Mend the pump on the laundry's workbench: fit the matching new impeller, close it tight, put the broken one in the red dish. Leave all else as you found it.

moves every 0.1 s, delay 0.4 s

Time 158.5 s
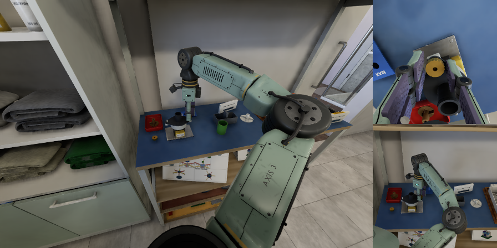C539 R503589376500600500484500401031e557546306

R500500500500442499500e500509504
R500500500500444499500e499496499
R500500500500444500500e500497499
R500500500500443500500e500502501
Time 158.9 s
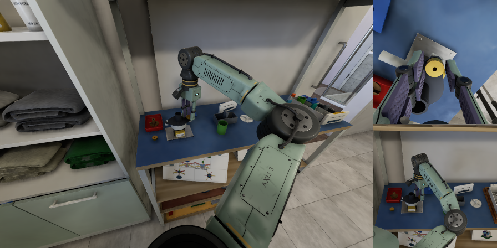C539 R503589377500600500573500431031e558552308

R500500500500443500500e500498499
R500500500500443500500e500500500
R500499500500443500500e500500500
R500500500500443500500e499497500
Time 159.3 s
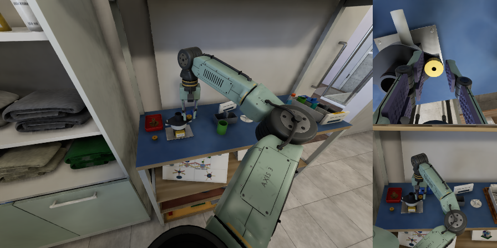C539 R503589376500600500599500512031e558554309

R500500500500443500500e500502501
R500500500500443500500e500500500
R500501500500442500500e500498499
R500500500500443500500e500503501
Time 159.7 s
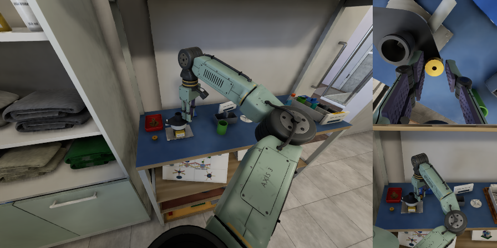C539 R503589376500600500555500583031e558554309

R499500500500444500500e500502501
R500500500500448500500e500496498
R500500500500462500500
R500500500500477500489
